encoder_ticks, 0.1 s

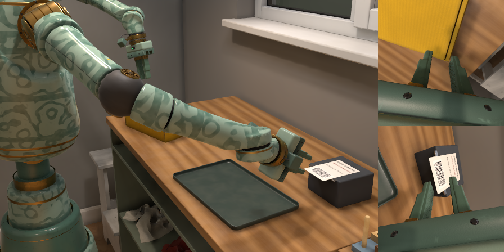R joints 27 73 -42 60 165 -33 -159, 528 -606 121, 85 19 -50, 51 -5 86, 27. L joints 111 44 -124 106 -93 60 49, 467 188 174, 5 -25 -97, -22 94 -26, 28. Torso joints 381. Base. Camera -186 -1369 605, 44 83 -35, 88 -48 -3
2358,2873,1566,2736,3923,1675,240,27,3315,2554,634,3249,989,2736,2610,28,381,0,0,2048

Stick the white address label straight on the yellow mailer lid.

2267,2767,1756,2666,3926,1628,120,27,3315,2555,634,3248,989,2736,2609,28,381,0,0,2048
